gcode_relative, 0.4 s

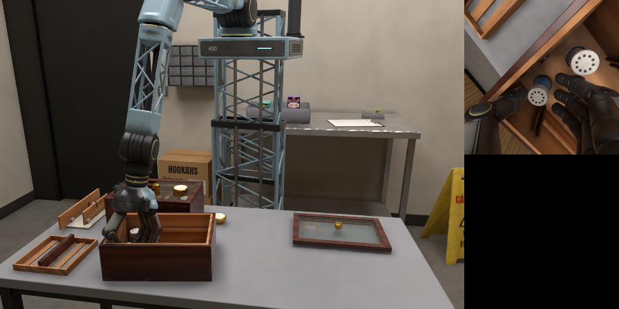R 778 -52 868, 17 -9 -98, -88 42 -19, 43, tips 0 -35 175, 30 31 178, 0 32 178, -30 31 178. Base. Camera 1521 530 1394, -90 -34 -28, -35 94 0

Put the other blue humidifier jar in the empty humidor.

G91 G1 X-0.2 Y-0.7 Z18.9 A0.0 B0.1 C-0.1 S48.7
M100 (thumb) 0.0 -0.9 -0.4
